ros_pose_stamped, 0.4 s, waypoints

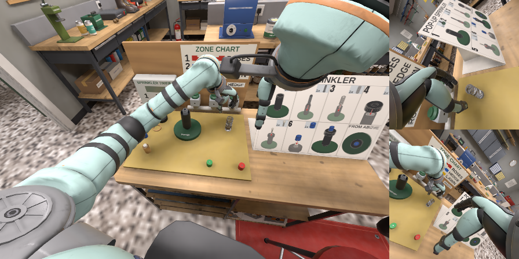R 405 -16 322, 0 0 -100, 100 0 0, 81, tips 13 -10 103, 18 89 104, 3 90 105. L 585 72 145, 0 2 -100, -77 64 1, 43, tips 13 -12 105, 18 -67 105, 3 -67 105. Camera 147 29 527, 59 25 -76, 34 -94 -5
right_pose: {position: {x: 0.4047, y: -0.0158, z: 0.3218}, orientation: {x: -0.707, y: -0.707, z: 0.001, w: 0.001}}
right_gripper: {position: 0.0806}
right_thumb: {thumb_x: 0.0126, thumb_y: -0.0103, thumb_z: 0.1033}
right_index: {index_x: 0.0178, index_y: 0.0890, index_z: 0.1043}
right_middle: {middle_x: 0.0034, middle_y: 0.0896, middle_z: 0.1053}
left_pose: {position: {x: 0.5849, y: 0.0718, z: 0.1455}, orientation: {x: -0.426, y: 0.905, z: 0.008, w: 0.002}}
left_gripper: {position: 0.0427}
left_thumb: {thumb_x: 0.0126, thumb_y: -0.0118, thumb_z: 0.1045}
left_index: {index_x: 0.0181, index_y: -0.0669, index_z: 0.1053}
left_middle: {middle_x: 0.0034, middle_y: -0.0673, middle_z: 0.1052}

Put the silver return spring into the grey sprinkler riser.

right_pose: {position: {x: 0.4047, y: -0.0159, z: 0.3217}, orientation: {x: -0.707, y: -0.707, z: 0.001, w: 0.001}}
left_pose: {position: {x: 0.5931, y: 0.0479, z: 0.1082}, orientation: {x: -0.422, y: 0.907, z: -0.001, w: -0.001}}
left_gripper: {position: 0.0423}
left_thumb: {thumb_x: 0.0127, thumb_y: -0.0119, thumb_z: 0.1045}
left_index: {index_x: 0.0181, index_y: -0.0664, index_z: 0.1054}
